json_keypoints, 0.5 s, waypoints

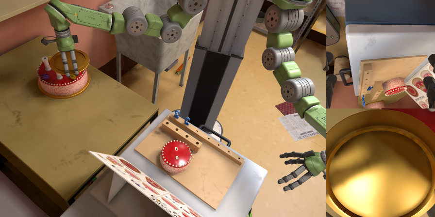R 381 -654 202, 0 1 -100, -82 -57 0, 126, tips 18 -90 137, 18 89 136, -18 90 136, -18 -89 136. L 577 344 115, 10 -58 -81, 95 -19 25, 126, tips 19 74 146, 18 -74 146, -18 -74 146, -18 74 146. Base. Camera 1152 -87 990, -63 -9 -77, -26 96 10
{"right": {"points": [381.0, -654.9, 321.8, 441.1, -612.7, 202.0, 320.9, -695.8, 201.5], "thumb": [18.4, -89.6, 136.7], "index": [18.4, 89.3, 136.5], "middle": [-18.4, 89.8, 136.0], "ring": [-18.4, -89.4, 136.4]}, "left": {"points": [565.4, 413.1, 212.1, 646.5, 330.3, 132.7, 507.6, 357.8, 96.6], "thumb": [18.6, 74.4, 146.3], "index": [18.4, -73.7, 146.4], "middle": [-18.4, -74.1, 146.3], "ring": [-18.4, 74.2, 146.3]}, "base": [0.0, 0.0, 0.000]}

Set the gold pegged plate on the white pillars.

{"right": {"points": [327.4, -751.0, 308.2, 394.3, -722.3, 188.0, 260.6, -781.1, 188.3], "thumb": [17.4, -78.6, 141.7], "index": [19.4, 65.4, 146.4], "middle": [-17.4, 66.8, 145.9], "ring": [-18.4, -65.4, 146.4]}, "left": {"points": [565.3, 412.8, 212.3, 646.4, 329.9, 133.0, 507.5, 357.3, 96.9], "thumb": [18.6, 74.8, 146.4], "index": [18.4, -73.7, 146.5], "middle": [-18.4, -73.6, 146.2], "ring": [-18.4, 73.7, 146.1]}}
